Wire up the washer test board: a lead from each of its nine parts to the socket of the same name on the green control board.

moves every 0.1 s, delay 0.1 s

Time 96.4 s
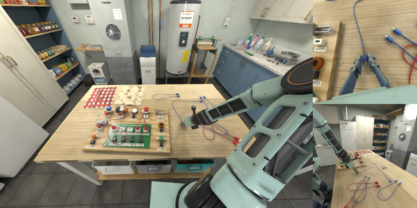C543 R551662369487587548597500526021e582528294

R499479500493500498500
R499489502492500497500
R500495504491500497500
R500496503491500498500e452495514
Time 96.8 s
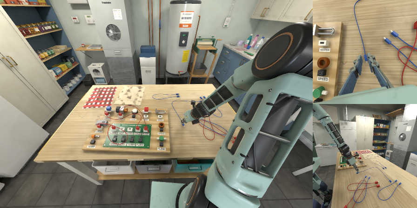C543 R550655370489591539597500526021e559517296

R500497502491500497500e464499511
R500497502488500496500
R499497504482500495500
R499495506476500493503
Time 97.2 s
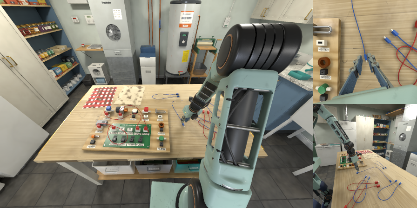C543 R550653371493597523597501526021e542516302

R500496506474500492500
R500496505474500492500
R499497505475500493500
R498497505475500493500
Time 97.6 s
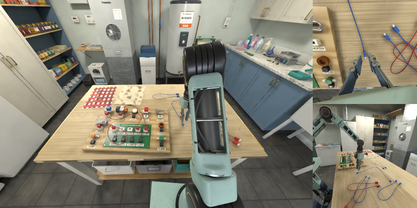C543 R550650374504599485597500526024e527527315

R498498505475500493500
R498499505475500494500
R499500504477500495500
R499501502481500496500
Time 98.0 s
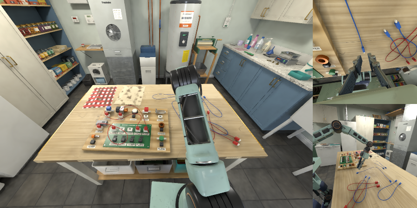C543 R549648376514586451597499526024e523548331

R499502501486500497500
R499502500490500499500
hold
hold
